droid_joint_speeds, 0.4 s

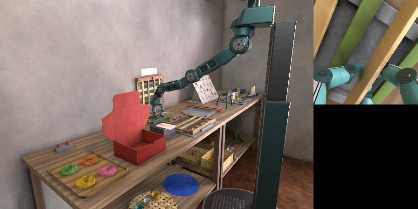R joints 9 51 25 -18 -39 -152, 669 -116 33, -1 0 -100, -89 45 1, 2, tips 0 -11 151, 8 5 150, -7 4 150. Torso joints 713. Base. Camera 32 1280 492, 40 -89 -23, -91 -41 -3

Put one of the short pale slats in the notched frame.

[0.00, 0.17, -0.43, -0.13, 0.24, 0.16, 0.90, 0.000, -0.018, 0.004, 0.019, 0.011, 0.005, -0.019, 0.011, 0.004, -0.004, 0.000, 0.000, 0.000]
